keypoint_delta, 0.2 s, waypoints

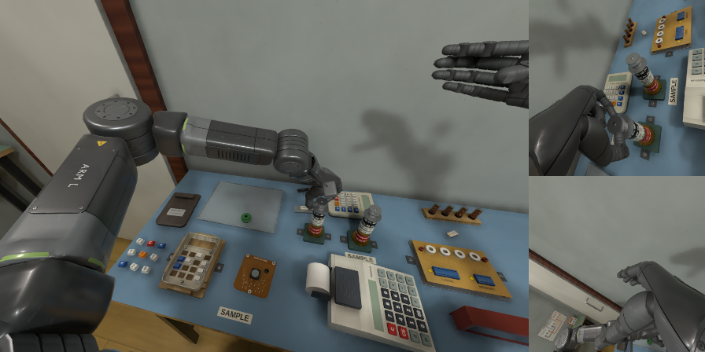R 263 63 283, -99 3 17, 17 1 99, 96, tips 15 -12 123, 21 106 124, 4 106 125, -13 107 122, -28 104 102. L 146 421 365, -1 100 -1, -89 -1 -45, 14, tips 17 -26 107, 17 -66 108, 7 -44 63, -10 -41 57, -21 -40 52. Camera 568, -1 65 76, 100 2 0

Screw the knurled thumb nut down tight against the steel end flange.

R499500501501500499501500499 L499500502513501509491500491t502480490i504520488m500499500r499499499l500500500
